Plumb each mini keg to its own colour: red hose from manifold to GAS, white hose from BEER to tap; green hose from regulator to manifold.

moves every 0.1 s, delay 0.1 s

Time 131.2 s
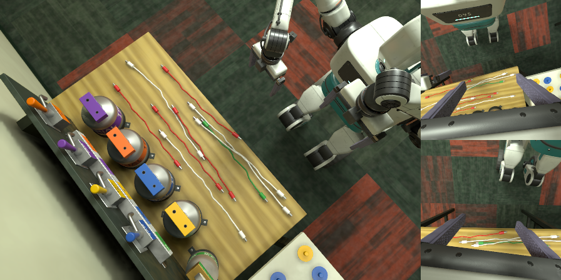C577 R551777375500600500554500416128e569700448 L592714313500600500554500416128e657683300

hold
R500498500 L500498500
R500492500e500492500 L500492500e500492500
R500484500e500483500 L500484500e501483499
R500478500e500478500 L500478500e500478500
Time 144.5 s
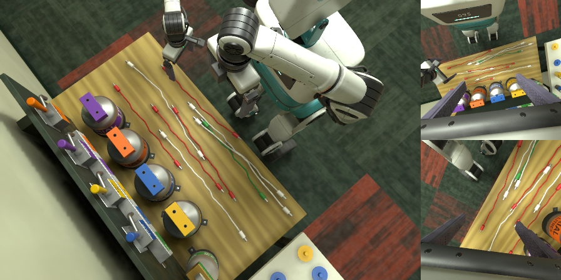C577 R475781392500600500452500412128e471716467 L514687326499600500554500416128e579656313

B518500499
B533500499
B542500500
B541500500
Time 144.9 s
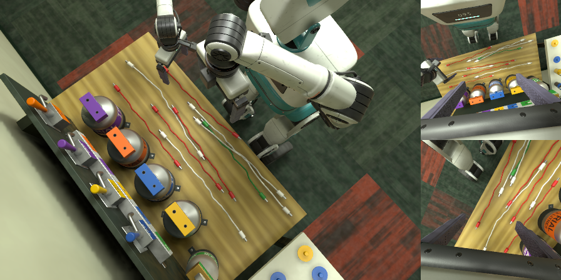C577 R464781385500600500452500412128e460716461 L503687320499600500554500416128e568656306

B530500500
B513500500
hold
hold
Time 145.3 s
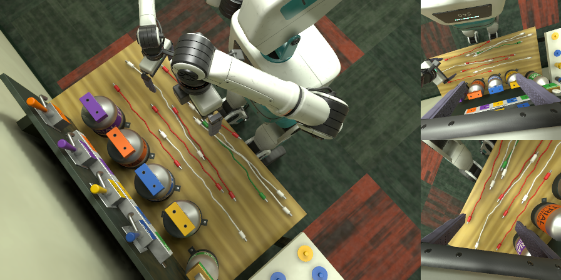C577 R457781381500600500452500412128e453716456 L496687315500600500554500416128e561656302

hold
hold
hold
hold
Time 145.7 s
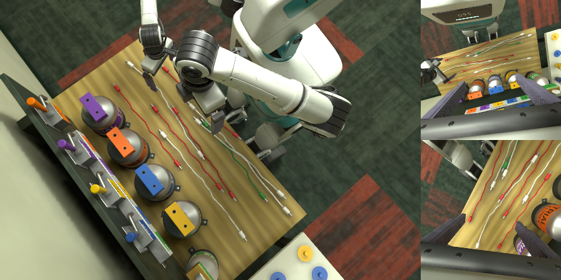C577 R458781381500600500452500412128e454716456 L497687316500600500554500416128e562656302

R499502502500500500460 L501505500499498500460
R496505504500500501460 L501513499497495500460
R494509508500500501460 L503523498495491501460e512499490
R492512511500500501500 L504532497494487502500e513501483
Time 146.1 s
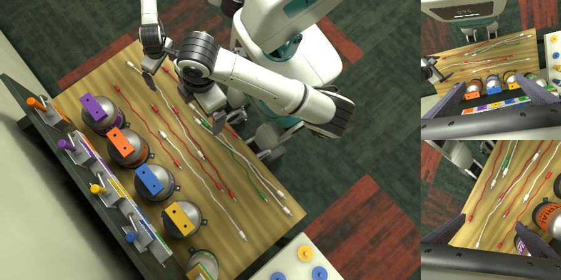C577 R456783383499600500452499412128e455717458 L498693315499600495560497420118e565655300

R489517515500500502500 L505538497493485502460e511502484
R486520518500501503460 L505541497492484502460e506503486
R485522520500501503460 L505541497491484502460e501504487
R485523520500500503462 L506541497492484502474e498503491
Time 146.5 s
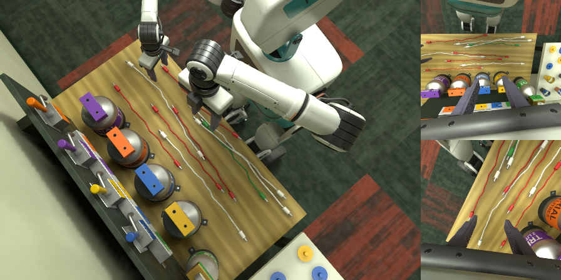C577 R450791390496600500451498413049e458721466 L500711314499598483577490438038e568657294

R484523521500500503500 L506541497492484502500e496504494
R484523521500501503500 L506541497492484502500e491505496
R483523521500501503500 L506541497492483502500e486506496
R484523521500501503500 L506541497492483502500e485504502
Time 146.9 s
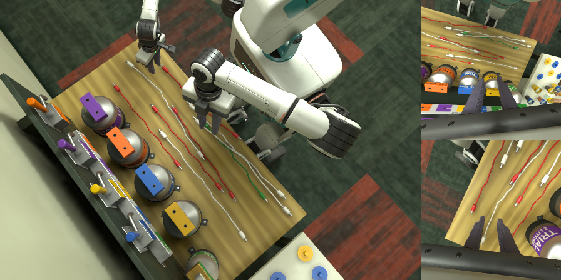C577 R444801399492600500451496413031e463724471 L502727312501596472589486457032e566658292

R484523521500500503500 L506541497492484501500e485502509
R484523521500500503500 L507541498492484501500e480506506
R484523521500501503500 L507541499492483502500e477507508
R485523520501501503500 L508542499492483502500
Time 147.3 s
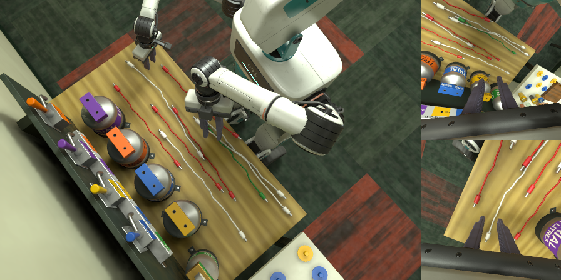C577 R436812409488599500450493414031e469728478 L505747311509591460598484486032e556661295

R486524520501501504500 L509542502492483502500
R488525521502503505500 L510543505493484502500
R492525519504504506500 L511544507493483501500e472510527
R498523515506505507500 L512545508493483501500e468518522
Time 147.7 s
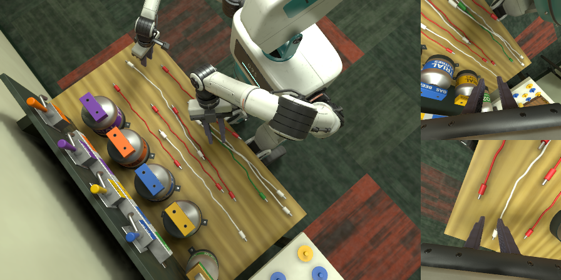C577 R431822417482598503448493415031e471729480 L509764313517587453599486510032e547663302

R504517509506506507500 L513546512494483501500e463529507
R510512503507507507500 L515547514495482501500e461538497
R515507498508507507500 L515547517495482502500e462545494
R517503495508507506500 L516548519495483502500e464550494
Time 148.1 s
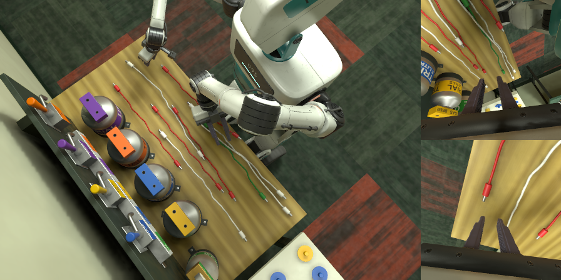C577 R435829420471594516440496420031e466732475 L516788319531582451591490541032e526681307

R519501493507508506500 L516547520496483501500e468555494
R520500492507508506500 L516547520496483501500e474557493
R520498491507507505500 L517547520496483501500e479561494
R519497491507506505500 L516547520496483501500e485563493
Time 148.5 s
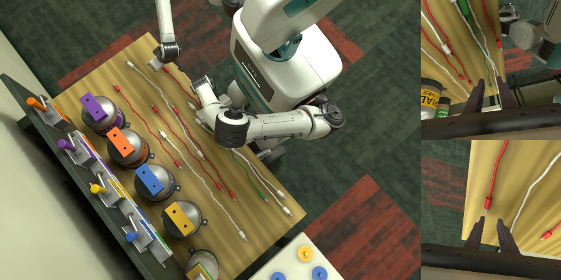C577 R443829416466589530432498427031e457736463 L524809328542579455577495563032e514707305

R517498492506506504500 L515545520496484501500e491563494
R514499494505505503500 L514540518497486501500
R510499496504503502500 L511529513498490501500e501546495
R506500498502502501500 L506518508498494501500e504538490
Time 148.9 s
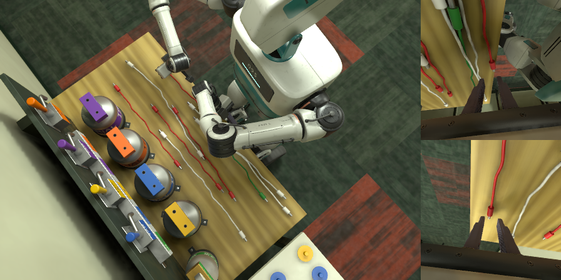C577 R450828414463584539427499432031e452740452 L529826336551576460562499578032e512731303

L503509503e503519494
L501503501500499501500
hold
hold
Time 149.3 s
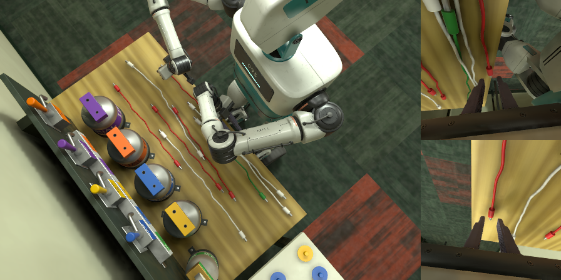C577 R450828413463584540426500432031e452740451 L530828336551577461560500580032e513736302

R500503500 L499503500
R501508500 L499507500e502510498
R501514500500499500500 L500513501500501500500e504520497
R501517499 L500518500e505524498
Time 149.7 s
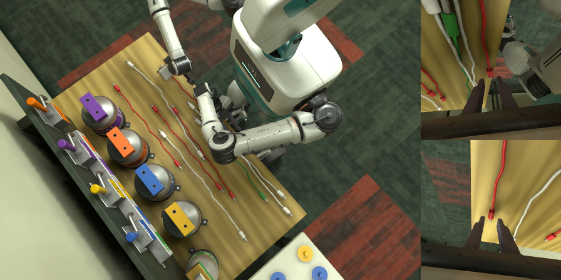C577 R450832413463584540427500432031e452742450 L530831336551577461560500580032e514740301

R500515499 L500515500e505521498
R500510500 L500510500e504514498
R500505500 Le502507499
hold
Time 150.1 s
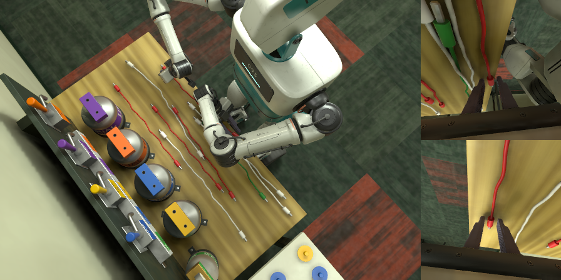C577 R450836413463584540427500432031e452744449 L530836337551577461561500580032e515746301

L500500500
R500500500500500500468 L500500500500501500468
hold
hold
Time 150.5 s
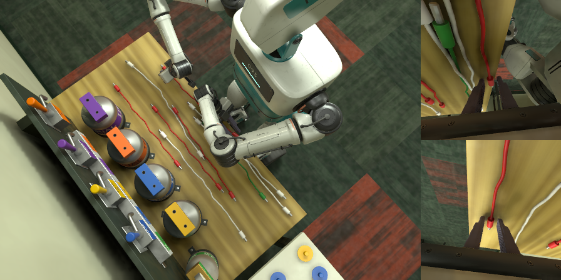C577 R450837413463584539427500432031e452744449 L530836337551577461561500579032e515747301

hold
hold
hold
hold
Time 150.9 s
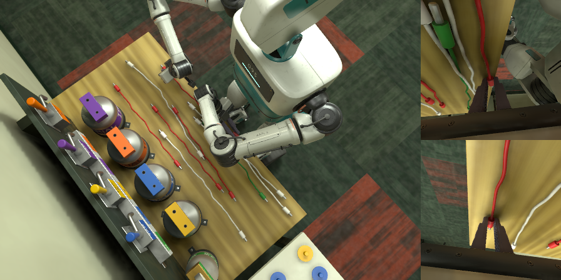C577 R450837413463584539427500432015e452744449 L530836337551577460561500579016e515747301

hold
R501495501 L494497498501501500500
R501488501499499499500 L487494494502504500500
R499477498497497498500 L476487489503507502500
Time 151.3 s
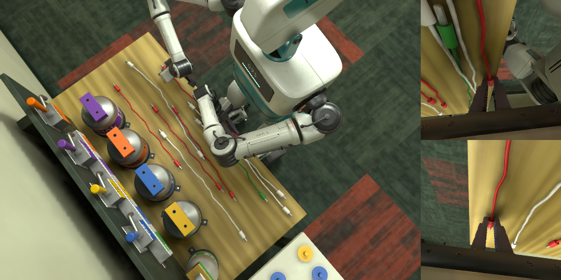C577 R450834414463584539427500431015e452743450 L527835335550577460563499577016e515746300

R497468494496495498500 L468480485504509504500
R493463487496491497500e503476517 L468473481505508508500
R490463481496487496500e503476513 L472468477506506512500
R488466477496485496500 L480466477507502515500
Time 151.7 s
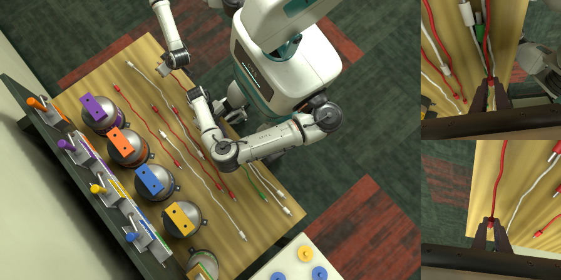C577 R448819408463589528437498422015e454733458 L514823327535585461572502569016e516732291

R487469477496484497500 L487467478507499516500
R486470476496484497500 L491469480507497516500
R486471476496485497500 L494470481507496516500
R486472475496485497500 L495470482507496516500
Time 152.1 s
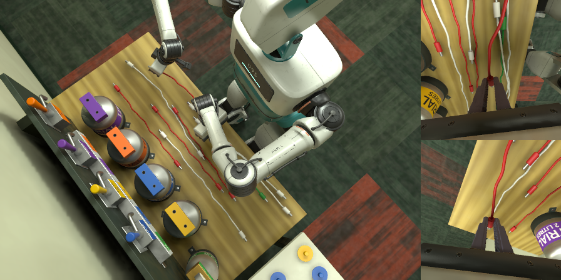C577 R442805398463592513458496410015e456727461 L510809318513595472568512573016e528718272

R487473475496484497500 L494470482507496515500
R487473475496484497500 L490471484507495515500
R486473475496484497500 L485473486507494515500
R486473474496484497500 L480474488507494515500
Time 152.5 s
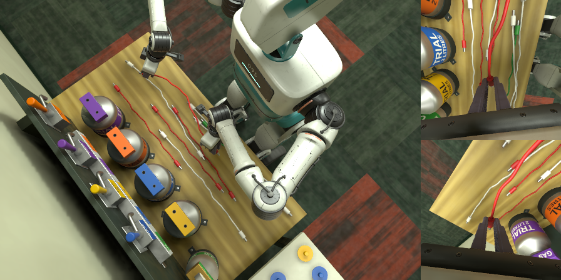C577 R436793386466594499480492402015e456723462 L505796311491598483558519579016e545711258

R485474471495485498500 L476476490507493515500
R485476469493485499500e498491494 L471478493508493514500
R484477468493485500500 L466480495509492514500
R484478467492485500500 L461481498509492514500
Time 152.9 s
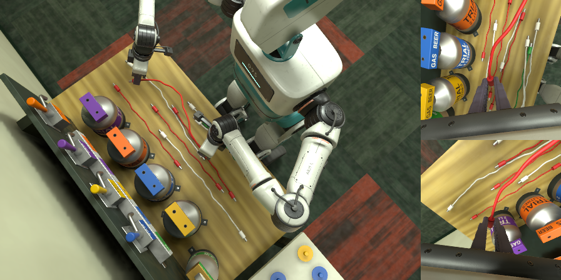C577 R430782373470594483503483401015e455719460 L493786307471595493545520587016e556710252

R484479465491486501500 L457483500509492514500e503501499
R483481464491486501500 L453485501509491513500e496503501
R482482463490487502500 L451485503509491513500e492506502
R482484461489487502500 L451485503510491513500
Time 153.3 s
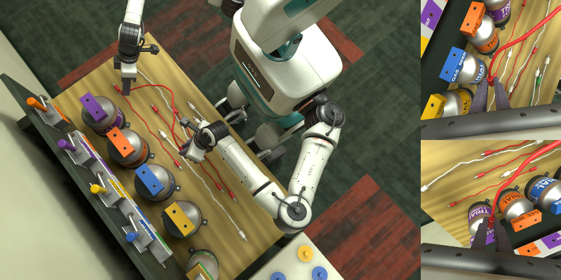C577 R423774359475591467522472406015e453718456 L475780307455589500531516594016e556711252

R483485461489487502500 L451485503510491513500
R483486459489488503500 L450486503509490513500
R482488458490488504500 L449487502509490514500
R481492457491488504500 L448489503508490514500
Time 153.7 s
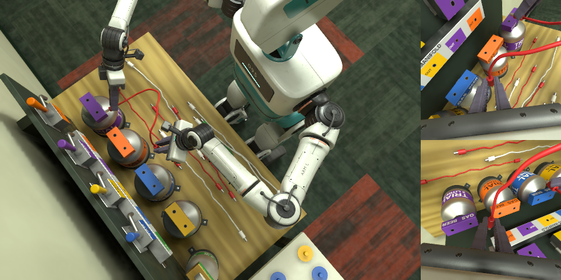C577 R415767339481582447542458420015e449720446 L450773309436577504512505599016e548716255

R480497457492488505500e492505472 L447492503507490513500e476512514
R482507462495491507500 L450499504504490510500e473512518
R486515470499495507500 L457507504502491508500e472513521
R491515480501498505500 L470510503500493505500
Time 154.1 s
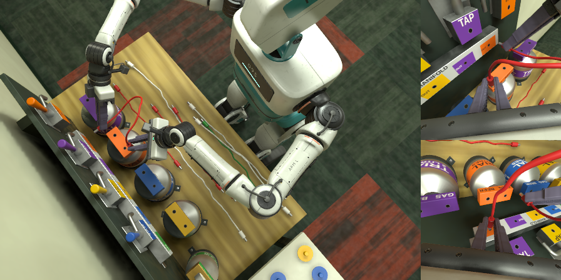C577 R407769322483577438556456430015e446723434 L429772310425566499498498600016e537722262

R495511489501499504500 L484509502498495503500
R499506496 L494505501
hold
R500500500 L500500500
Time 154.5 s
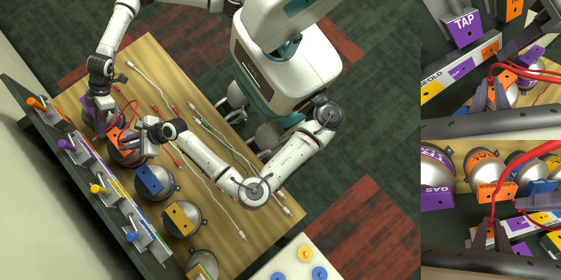C577 R406772319480577439559459430015e446724431 L424774310423564495493500600016e533724266

hold
hold
R496500497 L500508501
R493500494 L500514501500500501500
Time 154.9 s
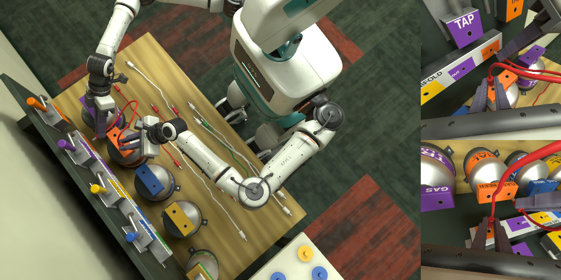C577 R405772319480577439558459430015e446724430 L424776311424564495493500600016e533724266

R493501493 L500513500
R493500495 L500509499
R493499495 L501511500500500499500
R491499494499501501500 L501515500500500498500
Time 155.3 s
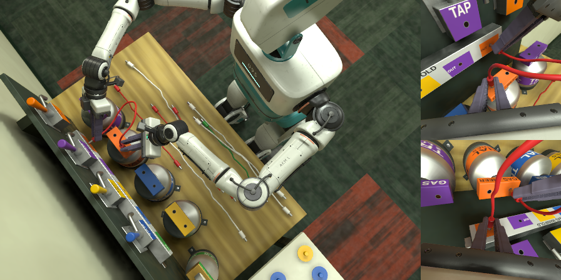C577 R402772316481577439558459430015e445724426 L424781311423564495493500600016e533728266

R485498491499502501500 L502521499500500498500
R479496488498503502500 L503529499499500497500
R479495489497503503500 L504532498499500495500e498508503
R478495489496503504500 L504534498500500492500
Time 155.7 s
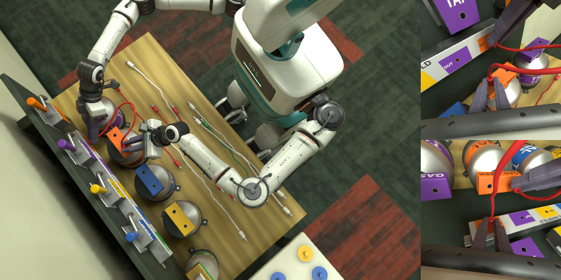C577 R399772314481578440558459430015e445724421 L424784311422562494494501600016e533731266

R478495489495504506500 L504536498500500490500
R478495488494505507500 L504536498501500489500
R478495488493506507500 L504536499501499487500
R479496489493505507500 L503534499
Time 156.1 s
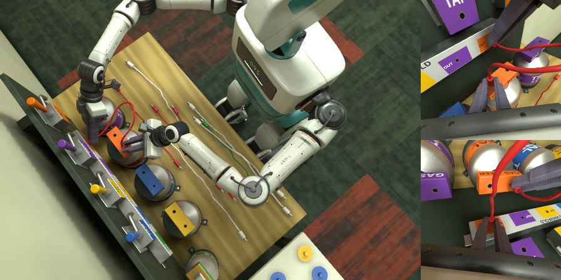C577 R399772314479577439558459429016e445724421 L424784311423563494494501600016e533730266

R486497492496502504500 L502524499501500492500
R494499496499500501500 L501512500502500496500
R499500499500499499500 L500503500502500499500
R502501501501498498500 L499496500502500502500
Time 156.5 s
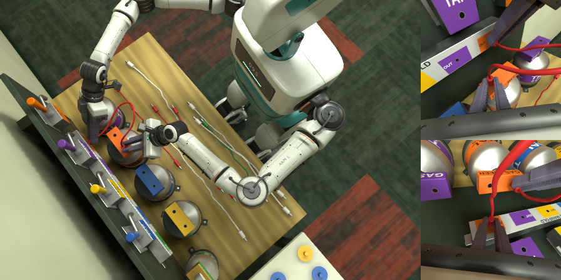C577 R399772314479576439558459429015e445724423 L424784310423564494493501600015e532730266

R503501501502498498500 L499495500
hold
hold
R503501500501499499517 L499495501500500502517
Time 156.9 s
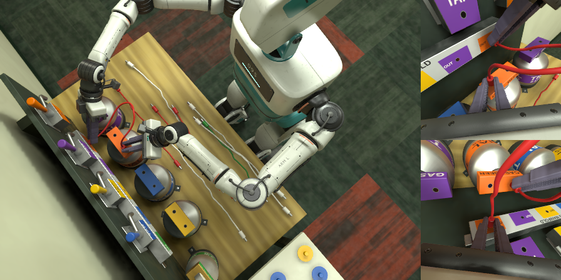C577 R399772314480577439558459430015e445724423 L424784310423564495493499600015e533730266

hold
hold
L499495501
hold
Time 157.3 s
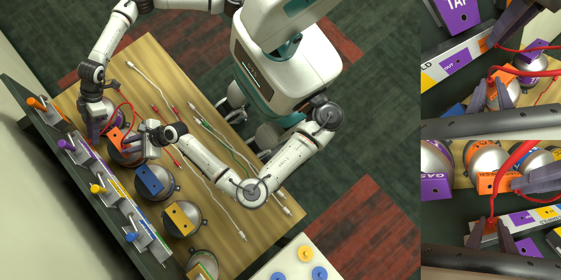C577 R400772314481577439558459430032e445724423 L424782311422563495494499600032e533729266

hold
R500500501 L502502499
R501495505 L506497500e502494497
R503488511e500494510 L512491501
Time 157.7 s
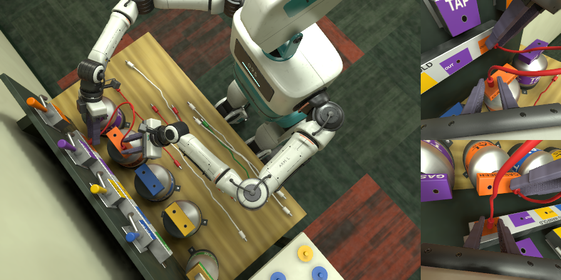C577 R400772315481577440558459430032e445724424 L425782311422563495494499600032e534729265

R505480521500502499500 L523484503499500499500
R506474531501505498500 L534479504498502498500
R506485539503510496500 L544483507497504494500
R503497540504515494500 L549487510495506490500
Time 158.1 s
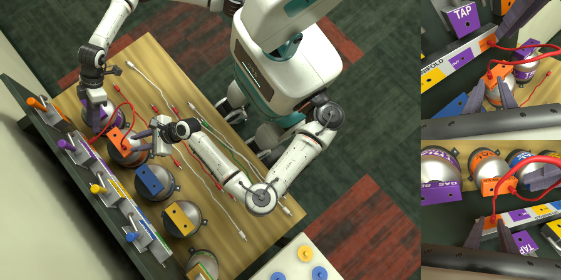C577 R402763325479578442553459426032e446720431 L436775312423564496496501600032e538724261

R501509537505517493500 L549494513493508487500
R500515532505517493500 L547499514492509485500
R499519529505517493500 L544503513492509485500e502479503
R499520529505517493500 L542506512492509485500e500481505
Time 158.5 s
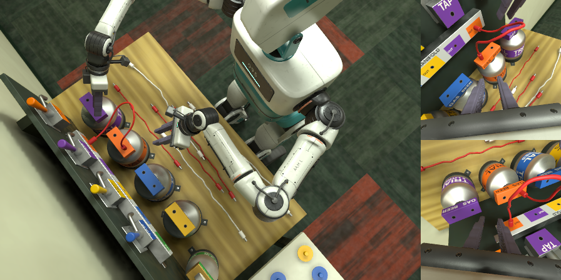C577 R403769342473585455525461411032e448718443 L459773318438578497511513599032e543713259

R499521529505516493500 L539508512492509485500e497485506
R499522528505517493500 L535509510492510485500
R499524529505517493500 L529513507492510485500
R499525528505517493500e502500506 L524517504493509485500
